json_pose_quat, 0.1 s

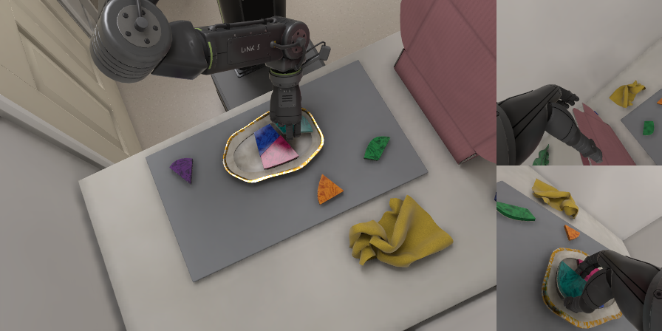R 439 -126 42, 0 0 -100, 91 -41 0, 41, tips 13 12 104, 20 65 105, 5 66 105, -9 36 47, -18 35 43. L 558 112 402, 0 0 -100, -100 0 0, 81, tips 13 10 103, 18 -89 104, 3 -90 105, -11 -90 102, -24 -88 86. Base. Camera 715 -275 813, -28 2 -96, 41 91 -10
{"right": {"position": [0.439, -0.126, 0.042], "rotation": [0.001, 0.839, 0.544, -0.001], "gripper": 0.041, "thumb": [0.013, 0.012, 0.104], "index": [0.020, 0.065, 0.105], "middle": [0.005, 0.066, 0.105], "ring": [-0.009, 0.036, 0.047], "little": [-0.018, 0.035, 0.043]}, "left": {"position": [0.558, 0.112, 0.402], "rotation": [0.000, 0.707, -0.707, -0.001], "gripper": 0.081, "thumb": [0.013, 0.010, 0.103], "index": [0.018, -0.089, 0.104], "middle": [0.003, -0.090, 0.105], "ring": [-0.011, -0.090, 0.102], "little": [-0.024, -0.088, 0.086]}, "base": [0.000, 0.000, 0.000]}

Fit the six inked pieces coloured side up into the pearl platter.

{"right": {"position": [0.441, -0.127, 0.036], "gripper": 0.026, "thumb": [0.014, 0.024, 0.103], "index": [0.019, 0.059, 0.104], "middle": [0.005, 0.059, 0.104], "ring": [-0.009, 0.036, 0.046], "little": [-0.018, 0.034, 0.043]}, "left": {"rotation": [0.000, 0.707, -0.707, -0.002]}}
